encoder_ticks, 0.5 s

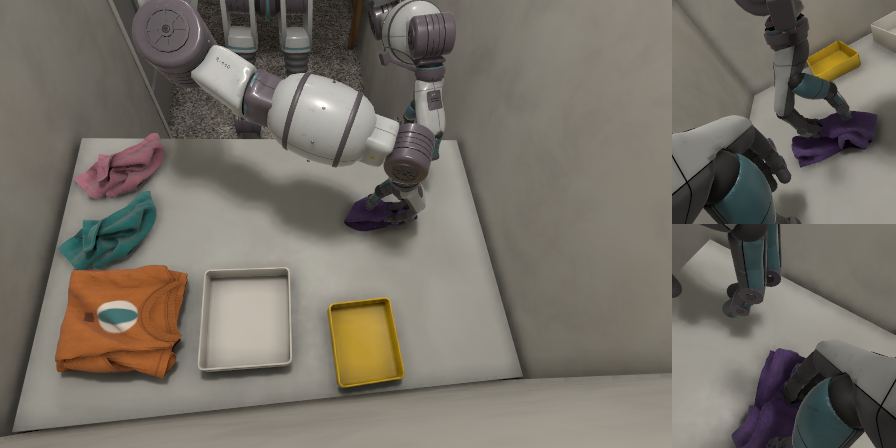R joints 75 0 -82 66 65 -75 -11, 649 225 58, -10 -42 -90, 22 87 -43, 33, tips 21 31 153, 30 84 154, 6 85 154. L joints 6 19 6 131 11 -90 18, 510 320 113, 0 0 -100, -98 -21 0, 42, tips 21 -27 153, 30 -89 155, 6 -89 155. Torso joints 549. Base. Camera 1018 -44 822, -40 18 -90, 15 98 13
2906,2043,1111,2793,2789,1197,1922,33,21,31,153,30,84,154,6,85,154,2120,2259,2113,3539,2168,1021,2247,42,21,-27,153,30,-89,155,6,-89,155,549,0,0,2048

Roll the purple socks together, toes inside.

2873,2119,1154,2897,2787,1314,1921,34,21,31,153,30,84,154,6,86,155,2119,2259,2112,3539,2168,1022,2247,42,21,-27,153,30,-89,155,6,-89,155,549,0,0,2048
